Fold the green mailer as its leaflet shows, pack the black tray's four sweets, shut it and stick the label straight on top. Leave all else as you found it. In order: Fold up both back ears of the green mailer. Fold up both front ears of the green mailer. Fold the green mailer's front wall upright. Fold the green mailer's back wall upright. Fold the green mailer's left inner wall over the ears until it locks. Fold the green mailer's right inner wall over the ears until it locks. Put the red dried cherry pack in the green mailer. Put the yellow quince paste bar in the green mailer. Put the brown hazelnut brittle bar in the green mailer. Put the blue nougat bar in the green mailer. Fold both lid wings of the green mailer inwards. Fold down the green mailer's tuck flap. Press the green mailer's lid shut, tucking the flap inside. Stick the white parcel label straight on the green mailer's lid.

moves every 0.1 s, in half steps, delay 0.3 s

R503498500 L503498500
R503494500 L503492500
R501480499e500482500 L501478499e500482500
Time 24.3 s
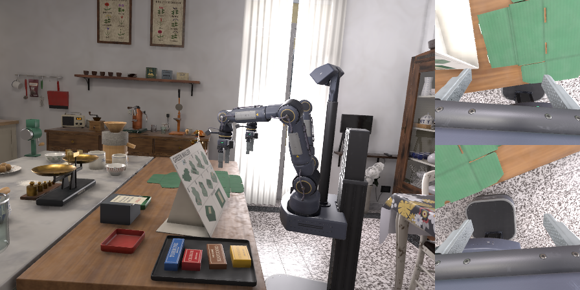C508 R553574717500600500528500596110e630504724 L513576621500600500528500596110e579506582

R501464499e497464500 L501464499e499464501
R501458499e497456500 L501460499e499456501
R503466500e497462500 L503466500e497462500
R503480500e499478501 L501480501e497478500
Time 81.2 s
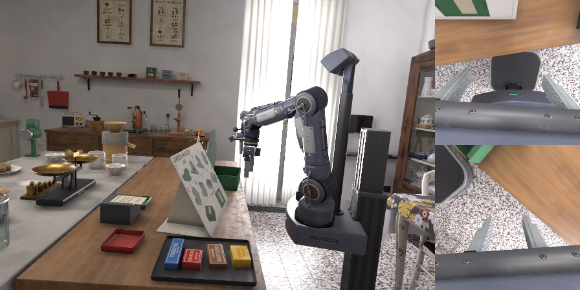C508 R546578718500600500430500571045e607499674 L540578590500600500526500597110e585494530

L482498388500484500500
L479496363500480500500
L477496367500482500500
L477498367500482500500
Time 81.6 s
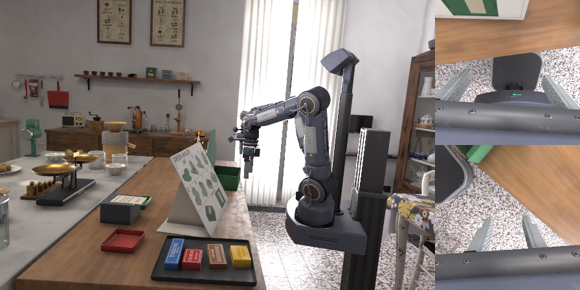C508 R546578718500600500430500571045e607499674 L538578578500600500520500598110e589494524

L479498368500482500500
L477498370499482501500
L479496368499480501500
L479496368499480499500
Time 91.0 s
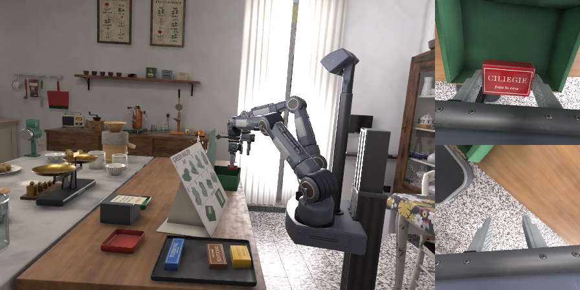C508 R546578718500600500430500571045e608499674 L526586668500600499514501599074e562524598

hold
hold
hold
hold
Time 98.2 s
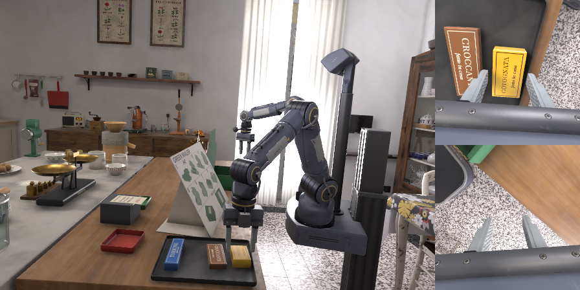C508 R545578717500600500430500571045e607499674 L523606462500600500600500507059e570506509

L501498501
hold
L503498500499500501497
hold
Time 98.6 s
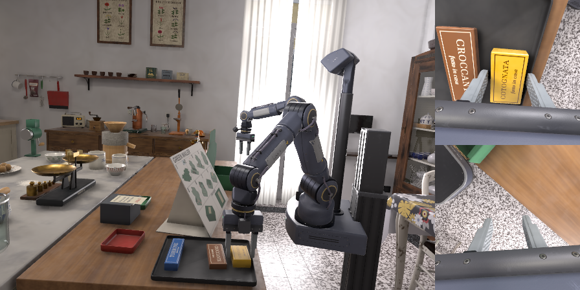C508 R546578717500600500430500571045e607499674 L523608462500600500600500507056e570507508

L501498501500500500497
L500498500
L500498500500500500497
hold
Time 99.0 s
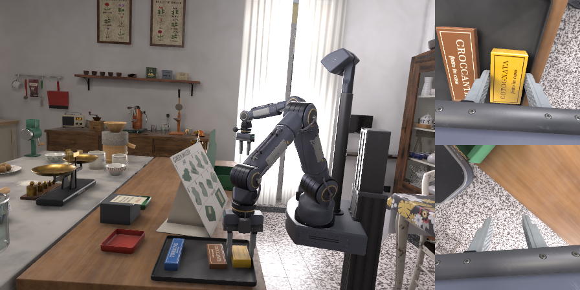C508 R546578717500600500430500571045e607499674 L524608462500600500600500507050e570507508

hold
L503488500
L503438503
L500386511
L494380548
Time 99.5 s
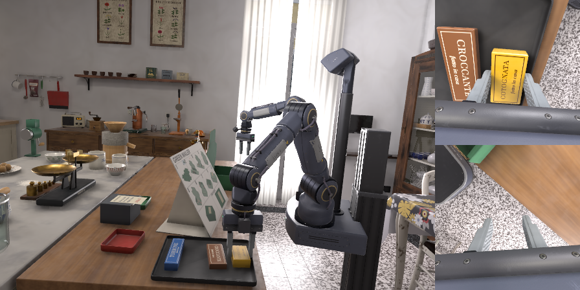C508 R545578717500600500430500571045e607499674 L523608462500600500600500507049e570506509

L487410589500498500500
L480448622500496500500
L480482633500492500500
L487496637503486500500
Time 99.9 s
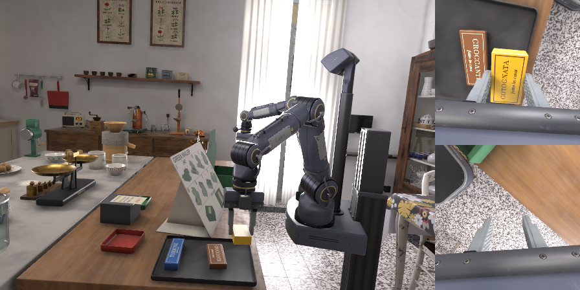C508 R546578717500600500430500571045e607499674 L522587469500600499600500507049e582499515

L499498640503480500500
L511498636500474500500
L517498633500470500500
L520500630503468500500
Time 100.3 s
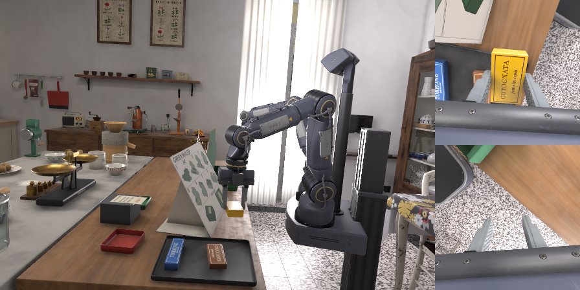C508 R545578717500600500430500571045e607499674 L518583498500600500599500515049e590496518

L521500629503468500500
L521498632501468499500
L521498632500466500500
L521500632501466501500
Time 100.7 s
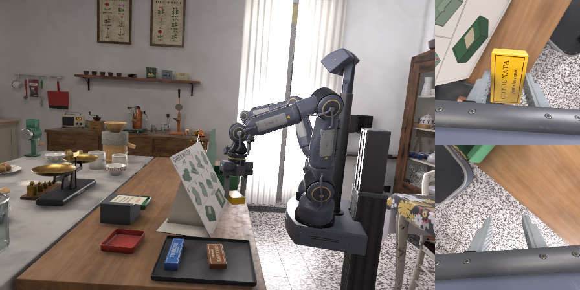C508 R546578717500600500430500571045e607499674 L522583527500600500593500536049e594495518

L520500627503468500500
L521498632501468499500
L521498632501466499500
L520498627503466500500
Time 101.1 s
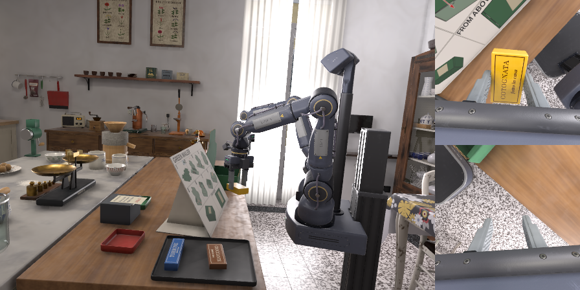C508 R546578718500600500430500571045e607499674 L526583556499600499582501558049e589495521

L518498629503468500500
L509498633501468501500
L494500627500466500500e451510592
L479500629501466499500
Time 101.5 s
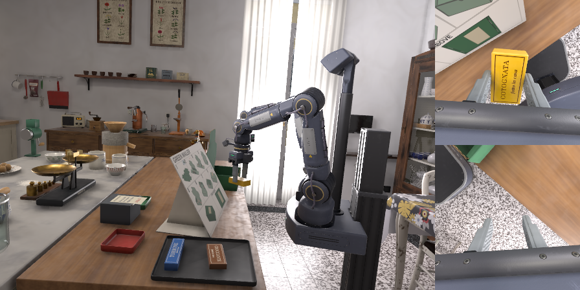C508 R546578718500600500430500571045e607499674 L530583585500600500565500576049e577495533

L466498627503466500500
L460498622501468501500
L459500620501468501500
L452506622501470501500
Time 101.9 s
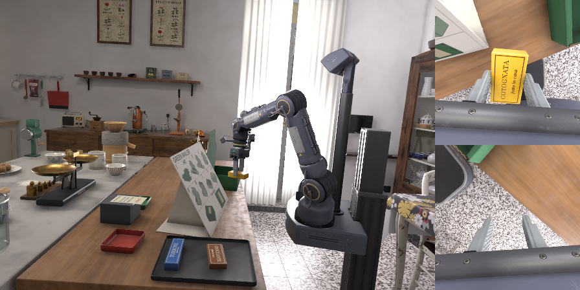C508 R546578718500600500430500571045e607499674 L528583614500600499544501590049e566499554

L446510616501474501500
L452512593501480501500
L462510566501486501500
L479504533
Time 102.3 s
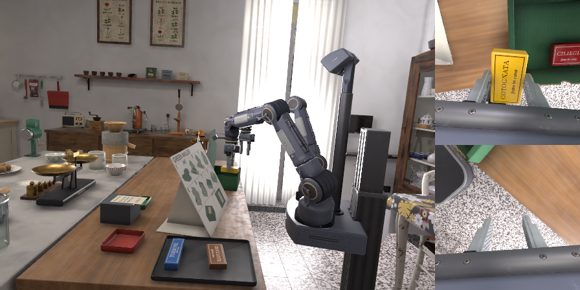C508 R546578718500600500430500571045e607499674 L518584641500600499522501597049e558512579

L493500507
hold
hold
hold
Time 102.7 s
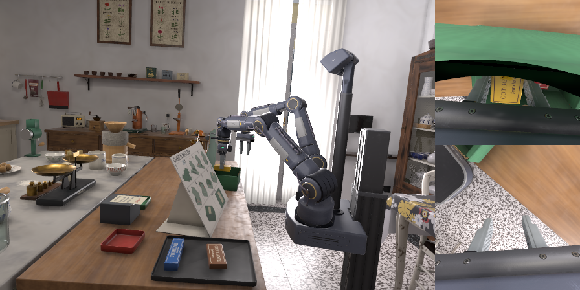C508 R546578718500600500430500571045e608499674 L511586654500600499514501599049e555521589

hold
hold
L500496494
hold
hold
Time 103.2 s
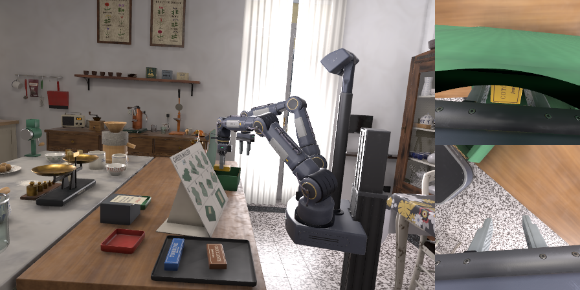C508 R546578718500600500430500571045e608499674 L511586654500600499514501599049e555521589

hold
L501536496
L501572496
L501588496
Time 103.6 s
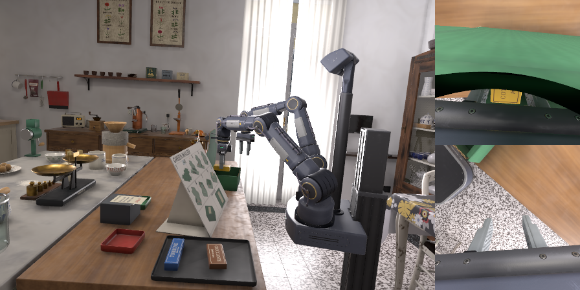C508 R546578718500600500430500571045e608499674 L511586653500600500514501599049e555521589

L500580497
L500556497
L501530496
L503512497
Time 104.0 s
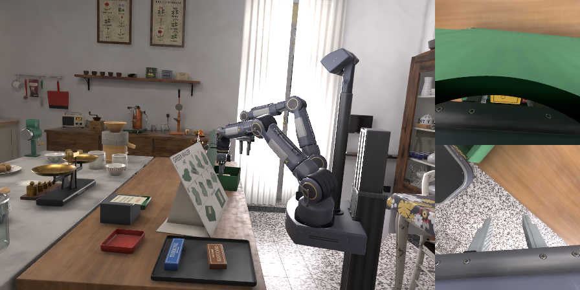C508 R546578718500600500430500571045e607499674 L511603653500600499514501599049e553524590

L501506499500500500509
hold
hold
hold
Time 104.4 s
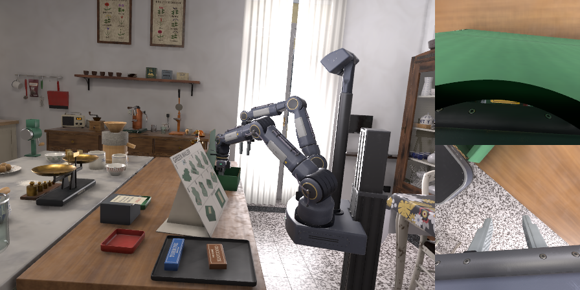C508 R546578718500600500430500571045e608499674 L511608653500600499514501599049e552525591

hold
hold
L503490497
L503440497
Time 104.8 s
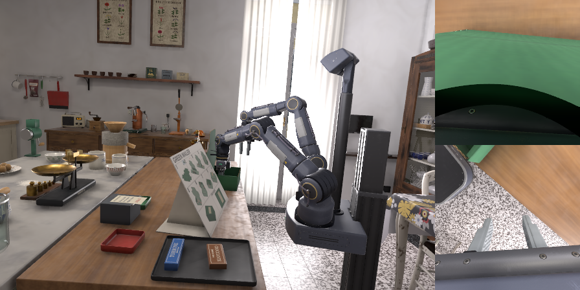C508 R546578718500600500430500571045e607499674 L511608653500600499514501599058e552526591

L506390492
L521392459501506501500
L538422422500514500503
L548458395500520500500
L551486384500524500500
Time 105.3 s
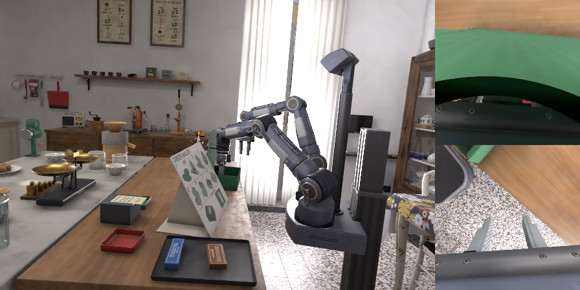C508 R546578718500600500430500571045e608499674 L512593652499600500514500599058e556517585

L548498376499526499500
L544500377499528499500
L541500374499530499500
L537500373499530499500
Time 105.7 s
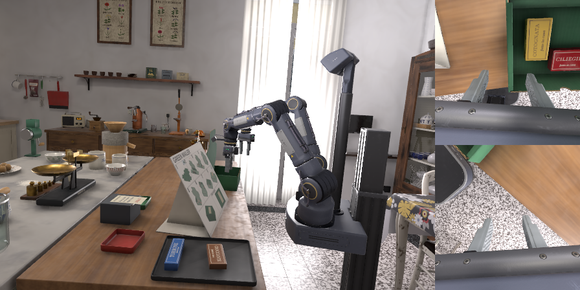C508 R546578718500600500430500571045e607499674 L522585629499600500530500595058e564502563

L525500373499530499500
L511498376500530500500
L497498373500530500500
L486500373499530499500
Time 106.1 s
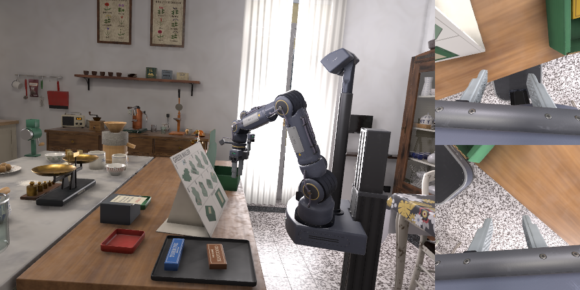C508 R546578718500600500430500571045e607499674 L530586602499600500551500586061e573496540

L482500371499528499500
L480498370499528499500
L483498373499530501500
L483500373499530501500
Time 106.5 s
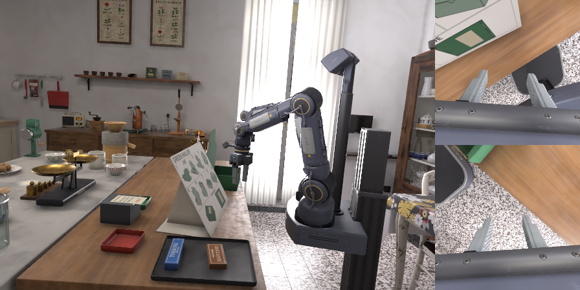C508 R546578718500600500430500571045e607499674 L529586574500600500569500573061e584495525

L482500371499530501500
L482498374499530499500
L482498374499530499500
L482498371499530501500
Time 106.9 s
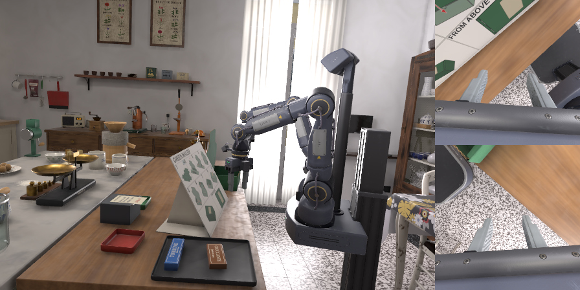C508 R546578718500600500430500571045e607499674 L525586546500600501583500556061e592495519

L483498373499530501500
L483498373499530501500
L482500371499528501500
L484500371499524501500
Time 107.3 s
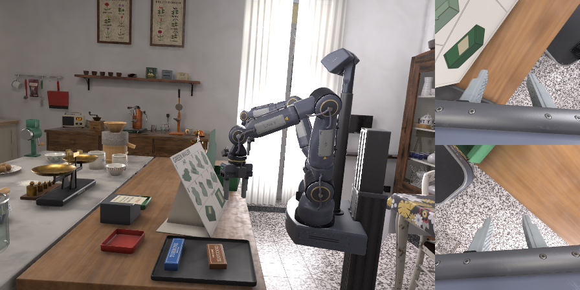C508 R546578717500600500430500571045e607499674 L521585518500600501593500536061e592495518

L484500368497518500500
L482498366497514500500
L469500373500510500500
L455508384500506500500
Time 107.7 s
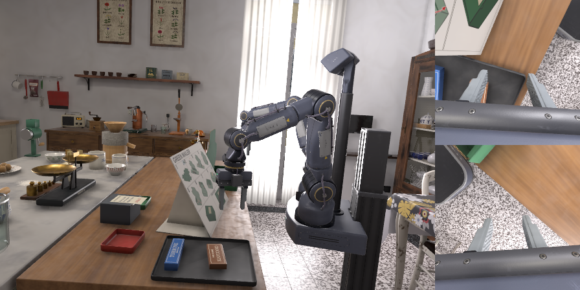C508 R546578717500600500430500571045e607499674 L517586490500600500598500518061e582498517

L458532426499504501500
L472550469
L486536492
L494512500
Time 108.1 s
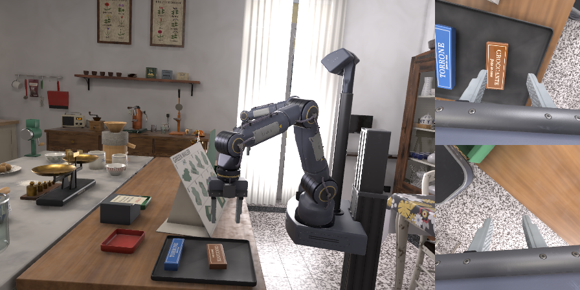C508 R545578717500600500430500571045e607499674 L509587464501600500599499511061e567508510

hold
hold
hold
hold
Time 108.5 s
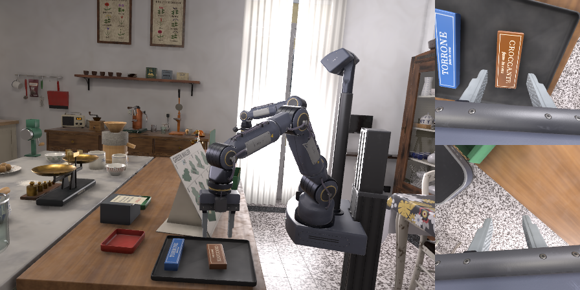C508 R546578717500600500430500571045e607499674 L506594461500600500599500511061e564510509

L503498503
hold
L503496503
hold
hold
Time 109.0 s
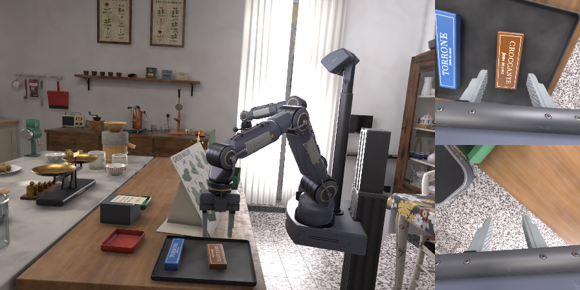C508 R546578717500600500430500571045e607499674 L506594462500600500599500511061e564510509

hold
L501532501
L501564501
L503570500
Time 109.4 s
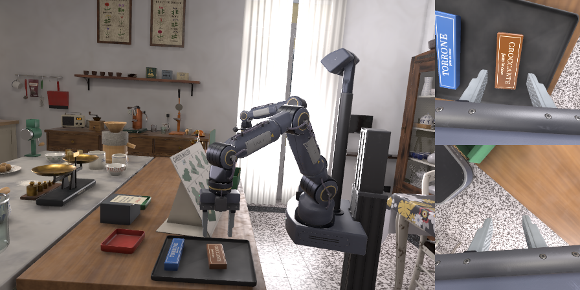C508 R546578717500600500430500571045e607499674 L506593462500600500599500511061e564510509

L503552500
L503534500
L503518500500500500497
L503508500500500500496
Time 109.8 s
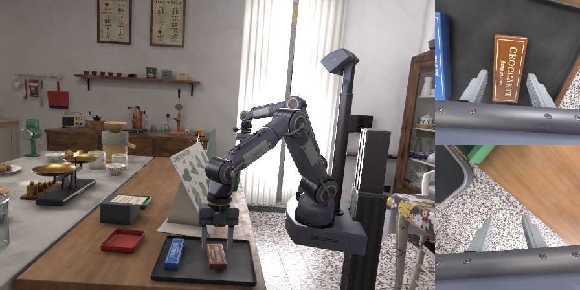C508 R545578717500600500430500571045e607499674 L506607462500600500599500511061e560513507

hold
hold
L501498501500500500497
hold
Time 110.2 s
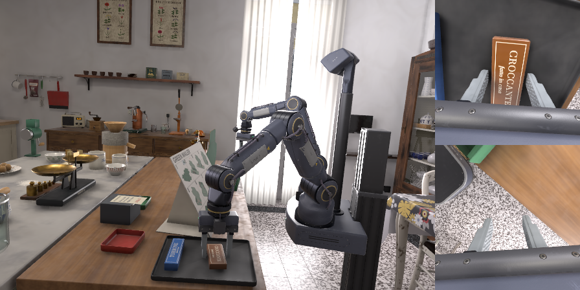C508 R546578717500600500430500571045e607499674 L506610462500600500599500511057e560514506

L501498501500500500497
hold
L503498500500500500497
hold
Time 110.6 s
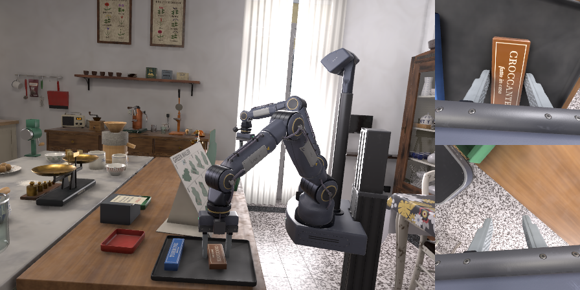C508 R546578717500600500430500571045e607499674 L506610462500600500599500511051e559514507

L503498500500500500497
hold
L503488500
L503438500
L507386504
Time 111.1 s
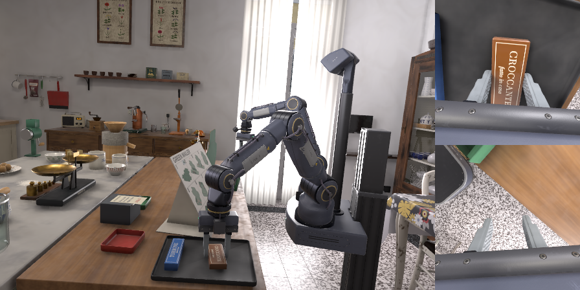C508 R546578717500600500430500571045e607499674 L506610462500600500599500511048e559514507

L530380524
L550404549
L548446590
L534484624500502500500
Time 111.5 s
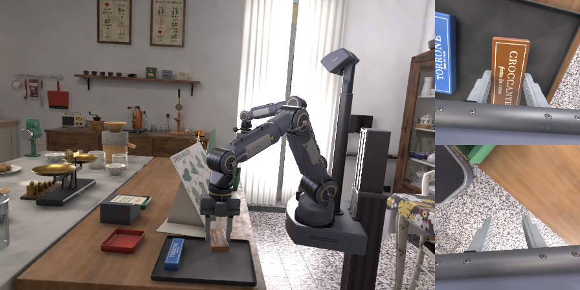C508 R545578717500600500430500571045e607499674 L509591464500600500599500511048e567507510

L523500641
L521500643501504499500
L523498647
L521498643500504500500
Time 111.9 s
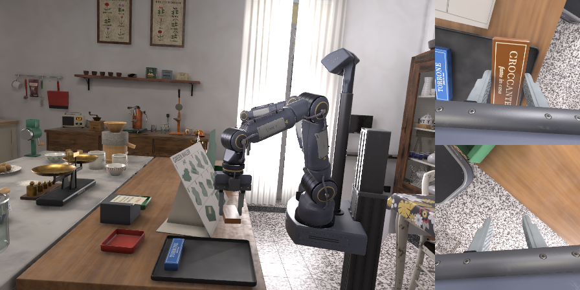C508 R546578717500600500430500571045e607499674 L516585488500600499600500510048e584497517

L521500640501506501500
L523500641503506500500
L523498641501506499500
L523498641501506499500
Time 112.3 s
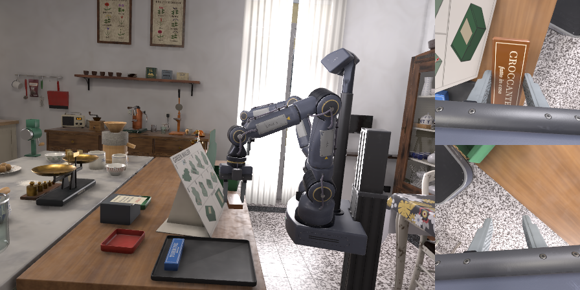C508 R546578717500600500430500571045e607499674 L521585520499600499600501506048e593495518

L523500644501506499500
L523500641501506499500
L523498641503506500500
L521498640501506501500
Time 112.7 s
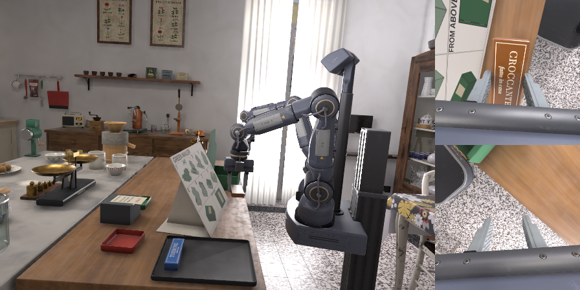C508 R546578717500600500430500571045e607499674 L525585551500600499600500502048e590495520

L520498641500506500500
L517500644501506499500
L503500641503506500500
L486498641503506500500
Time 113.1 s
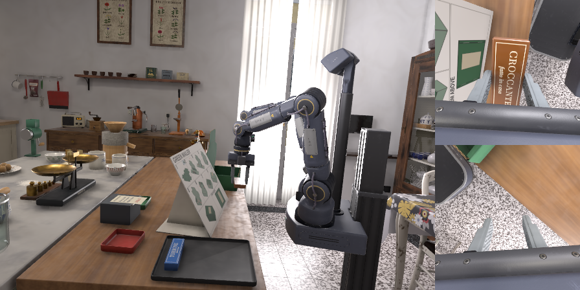C508 R546578718500600500430500571045e607499674 L530584582500600499600500497048e579495529

L472498639503506500500
L462500637503506500500
L459500637500506500500
L463502636500506500500
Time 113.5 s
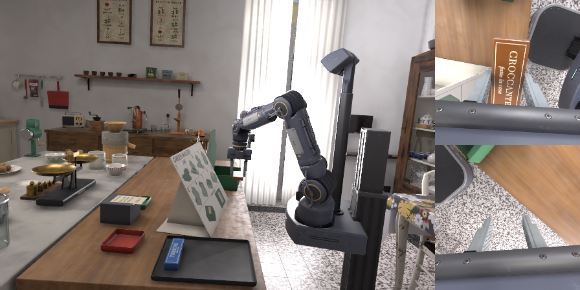C508 R546578718500600500430500571045e607499674 L528584613500600500600500493048e564500549

L475508639501506501500
L484512634
L493512615501504501500
L496508581
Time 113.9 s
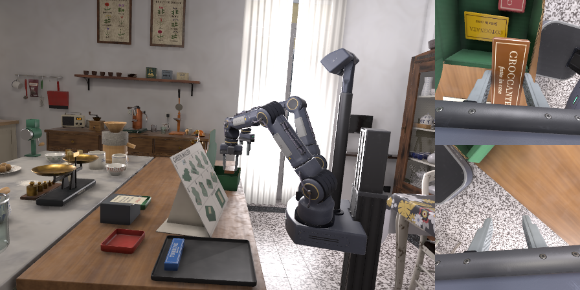C508 R546578718500600500430500571045e608499674 L520585644500600499599499488048e555512575

L497502542
L499500513
hold
hold
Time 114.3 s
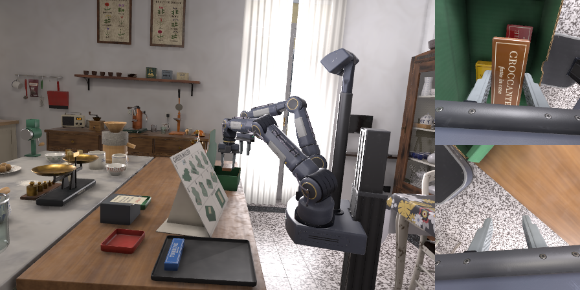C508 R546578718500600500430500571045e608499674 L519588663500600499599500486048e555525593

hold
hold
L500498494
L501498493
hold
